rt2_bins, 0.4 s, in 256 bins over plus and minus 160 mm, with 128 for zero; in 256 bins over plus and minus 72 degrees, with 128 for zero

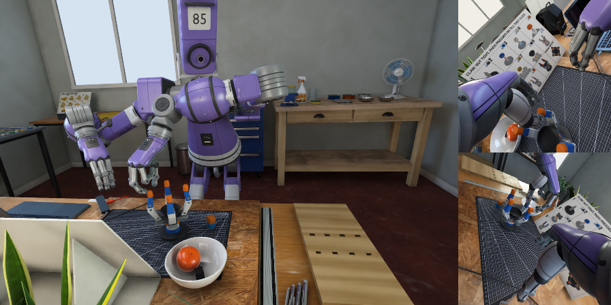R 416 -258 171, 0 -1 -100, 70 71 -1, 96, tips 15 -12 123, 21 106 124, 4 106 125, -13 107 122. L 490 -82 185, -4 3 -100, -88 48 5, 25, tips 15 -26 125, 24 -67 126, 7 -66 126, -10 -41 66. Base. Camera 1081 223 479, -94 -11 -32, -11 99 -4

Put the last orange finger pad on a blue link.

0 128 128 128 128 128 128 0 128 128 128 128 128 128 128 128 128 128 128 128 127 128 132 124 124 128 187 128 128 128 128 128 128 128 128 128 128 128 128 128 128 128
